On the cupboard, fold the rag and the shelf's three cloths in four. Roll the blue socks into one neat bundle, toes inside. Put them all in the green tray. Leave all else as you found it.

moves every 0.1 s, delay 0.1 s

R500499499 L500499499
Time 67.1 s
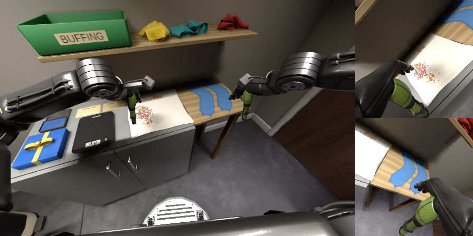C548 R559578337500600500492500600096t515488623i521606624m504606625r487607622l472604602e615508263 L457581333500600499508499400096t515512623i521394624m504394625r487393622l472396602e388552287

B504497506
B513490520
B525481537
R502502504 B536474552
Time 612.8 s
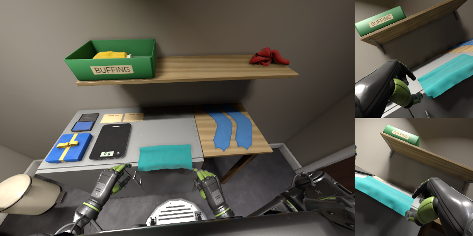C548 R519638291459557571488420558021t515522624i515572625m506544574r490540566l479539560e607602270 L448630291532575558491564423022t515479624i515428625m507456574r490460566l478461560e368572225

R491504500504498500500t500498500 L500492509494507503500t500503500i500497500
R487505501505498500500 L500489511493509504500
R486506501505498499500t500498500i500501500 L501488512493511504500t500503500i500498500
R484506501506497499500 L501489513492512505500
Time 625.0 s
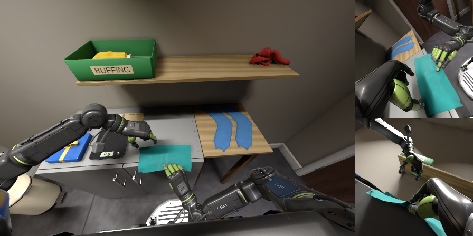C548 R486641302449531580483405526000t515538625i516553626m506543573r490540565l479539559e580617278 L465614314507600502402507483044t515493624i515413625m507456574r490460566l478461560e380580268

Rt501516495i502487495m500500497r500500497
Rt501517495i502487495m500500497r500500497l501501498
Rm500500497r500500497l501501498
Rm500500497r500500497l500501498
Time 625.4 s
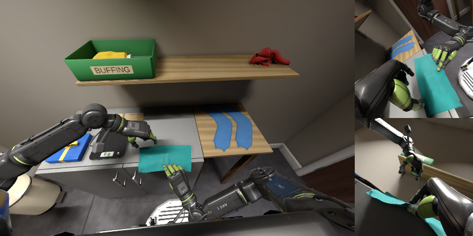C548 R486641302449531580483405526000t515537625i517551625m506543569r490540561l479540556e580617278 L465614314507600502402507483044t515493624i515413625m507456574r490460566l478461560e380580268

Rm500500497l500500498
Rm500500497r500501497l500500498
R501498499m500500497l500501498
R501497500m500501498 L501499500
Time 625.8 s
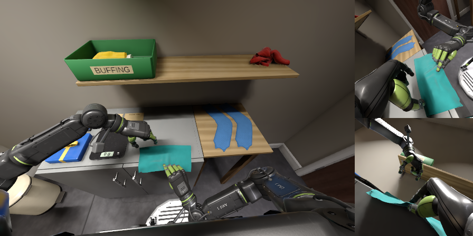C548 R486641302449531580483405526000t515539625i516553626m507543565r491540558l479540553e580617278 L465614314507600502402507483044t515493624i515413625m507456574r490460566l478461560e380580268

R501495500r499501499l500501499 L502499501499501500500
R501493500m500501499e501497505 L503500502497501500500
R501491500499500499500r499502499l500500499 L504500503497501500500
R500490500 L504500504497501500500
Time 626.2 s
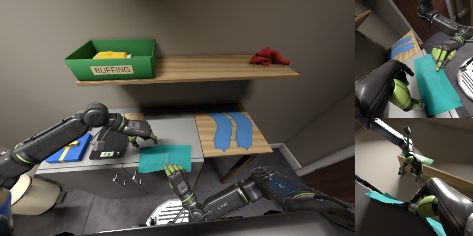C548 R486639302449531580483405526000t515539625i516553626m506545563r490542556l478542551e581616279 L466614315507600499402507484044t515493624i515413625m507456574r490460566l478461560e380580270

R500490501499500499500 L504500505496502501500
R501490501 L504501505495502501500
R501490501499500500500 L505501505495502500500
R500489501498500500500 L505500506495501500500
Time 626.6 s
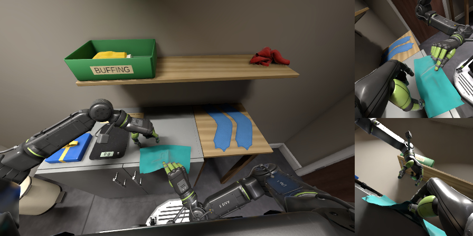C548 R486635303449533579482406528000t515539625i516553626m506545563r490543556l478542551e582614280 L467615317507600493401506486044t515493624i515413625m507456574r490460566l478461560e384581274

R500489502498500499500 L505500506495501500500
R500488503499500499500 L505501506495502500500
R500488503499500499500 L505501505495502501500
R500487504498500499500 L505500505495502500500
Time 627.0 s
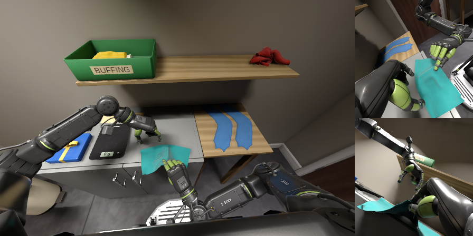C548 R486631304450536578481407531000t515539625i516553626m506545563r490543556l478542551e584613281 L469616320507599485401505488044t515493624i515413625m507456574r490460566l478461560e388582278

R501488504498500499500 L504500504496501500500
R500490504499500499500 L503501503497501500500
R500492503499500499500e501495506 L502500502498501500500
R500494502 L502500502498501501500
